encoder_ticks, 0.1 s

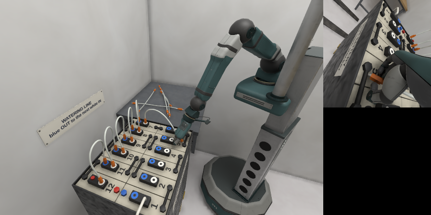R joints -76 54 103 -7 -27, 197 543 867, 26 -12 -96, -14 98 -16, 16, tips 16 25 107, 17 68 107, 6 44 75. Torso joints 744. Base. Camera -224 996 1479, 66 -52 -54, -62 -79 -1
1183,2660,3215,1968,1736,16,16,25,107,17,68,107,6,44,75,744,0,0,2048

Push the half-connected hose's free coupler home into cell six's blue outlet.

1183,2660,3215,1968,1737,16,16,25,107,17,68,107,6,44,75,744,0,0,2048
